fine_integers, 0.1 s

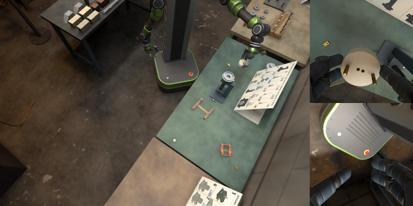R 100 -253 645, -4 54 -84, -72 57 40, 29, tips 0 -24 145, 12 23 147, -12 23 146. L 561 274 988, 0 0 -100, 90 -43 0, 50, tips 0 33 145, 12 -34 146, -12 -34 146. Base. Camera 1198 -442 2042, -40 6 -92, 18 98 -2
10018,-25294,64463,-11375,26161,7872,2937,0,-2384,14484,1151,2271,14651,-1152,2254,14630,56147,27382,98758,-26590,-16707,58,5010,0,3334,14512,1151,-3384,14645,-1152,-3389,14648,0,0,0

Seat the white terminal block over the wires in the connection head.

10016,-25299,64463,-11373,26164,7860,2889,0,-2388,14480,1151,2278,14647,-1151,2261,14625,59612,21808,103881,-27279,-15681,156,3516,0,1966,14221,1152,-2287,14445,-1151,-2293,14449,-6,13,1
